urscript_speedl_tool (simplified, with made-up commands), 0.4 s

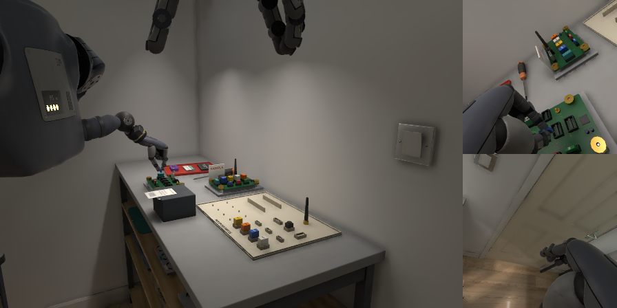R -9 -40 304, 0 100 0, 100 0 6, 96, tips 15 -12 123, 21 106 124, 4 106 125, -13 107 122, -28 104 102. L -277 314 1185, 7 100 3, -84 8 -54, 0, tips 15 -39 124, 17 -54 125, 6 -45 63, -10 -43 56, -22 -42 50. Base. Camera 414, 0 21 98, 100 0 0

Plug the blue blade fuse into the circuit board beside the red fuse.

right: speedl(in_tool([0.000, 0.000, 0.000, 0.00, 0.00, 0.00]), a=5)
right: rq_move(0)
right: set_thumb([0.000, 0.000, 0.000])
right: set_index([0.000, 0.000, 0.000])
right: set_middle([0.000, 0.000, 0.000])
right: set_ring([0.000, 0.000, 0.000])
right: set_little([0.000, 0.000, 0.000])
left: speedl(in_tool([-0.137, 0.037, 0.076, 0.02, -0.01, 0.00]), a=5)
left: rq_move(255)
left: set_thumb([0.000, 0.000, 0.000])
left: set_index([0.000, 0.000, 0.000])
left: set_middle([0.000, 0.000, 0.000])
left: set_ring([0.000, 0.000, 0.000])
left: set_little([0.000, 0.000, 0.000])
set_base([0.000, 0.000, 0.000])
